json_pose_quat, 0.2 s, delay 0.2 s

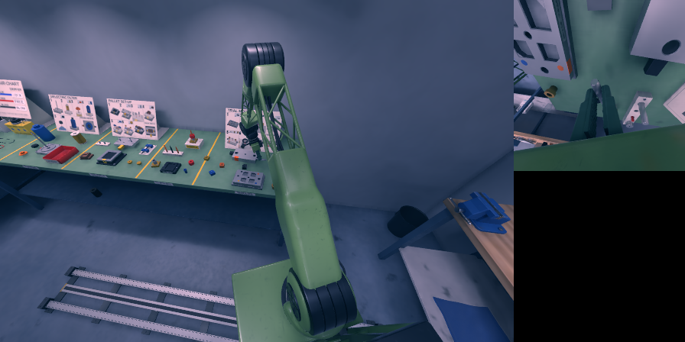R 841 -45 83, -25 -24 -94, 97 -11 -23, 11. Base. Camera 18 176 858, 67 -16 -72, -23 -97 0
{"arm": {"position": [0.841, -0.045, 0.083], "rotation": [0.005, 0.723, 0.668, -0.176], "gripper": 0.011}, "base": [0.000, 0.000, 0.000]}

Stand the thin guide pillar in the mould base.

{"arm": {"position": [0.823, -0.008, 0.093], "rotation": [-0.134, 0.715, 0.678, -0.106], "gripper": 0.000}}
